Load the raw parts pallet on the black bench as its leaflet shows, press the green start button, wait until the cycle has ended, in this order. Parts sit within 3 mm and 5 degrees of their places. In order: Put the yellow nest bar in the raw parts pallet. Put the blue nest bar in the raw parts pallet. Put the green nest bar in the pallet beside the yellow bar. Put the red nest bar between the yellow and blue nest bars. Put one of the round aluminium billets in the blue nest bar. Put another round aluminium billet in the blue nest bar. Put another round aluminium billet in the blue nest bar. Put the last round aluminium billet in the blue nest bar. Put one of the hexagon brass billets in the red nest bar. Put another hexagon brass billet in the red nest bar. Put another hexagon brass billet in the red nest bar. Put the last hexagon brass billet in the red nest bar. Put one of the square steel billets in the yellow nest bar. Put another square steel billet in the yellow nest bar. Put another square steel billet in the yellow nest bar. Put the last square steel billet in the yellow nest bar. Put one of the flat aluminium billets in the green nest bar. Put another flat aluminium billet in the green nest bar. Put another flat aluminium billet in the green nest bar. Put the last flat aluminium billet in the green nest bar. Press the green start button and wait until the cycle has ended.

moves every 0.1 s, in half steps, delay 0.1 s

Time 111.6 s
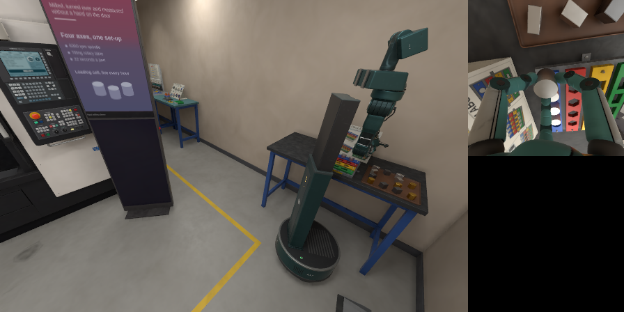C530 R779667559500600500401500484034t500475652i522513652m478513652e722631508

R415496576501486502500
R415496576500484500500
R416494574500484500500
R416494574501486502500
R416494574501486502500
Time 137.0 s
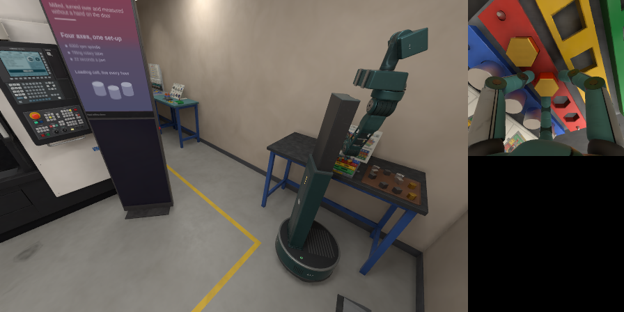C530 R741684568500600499403501524048t500468653i528516653m473516652e707633510

R500498500
R500494500
R500474500
R501456497500502500500
R507456487500504500500
R515468472500508500500
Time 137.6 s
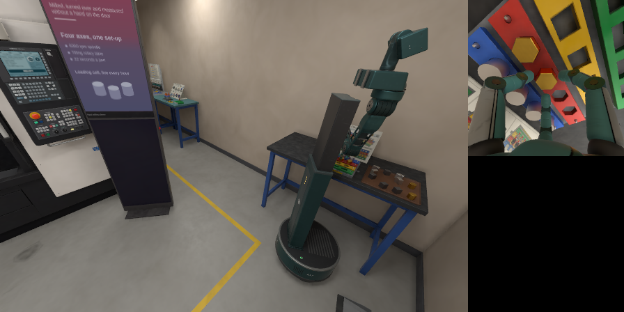C530 R742678568500600499403501525048t500468653i528516653m472516652e708633510

R528482450500514500500
R539492431500518500500
R546498418500522500500
R550502412500524500500
R551504410500524500500
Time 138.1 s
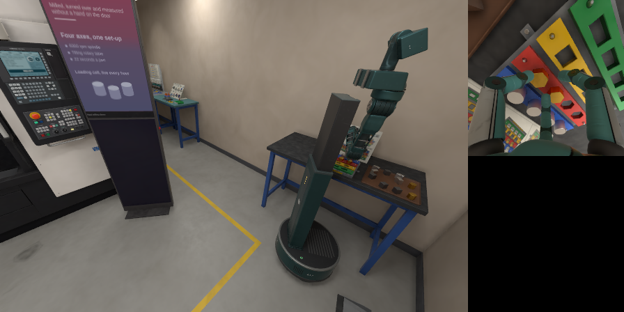C530 R752675549500600500409500542048t500468653i528516653m472516652e709636500

R551504410499524498500
R552504409499526498500
R553504410499526498500
R553506410499524498500
R552506409498524501500
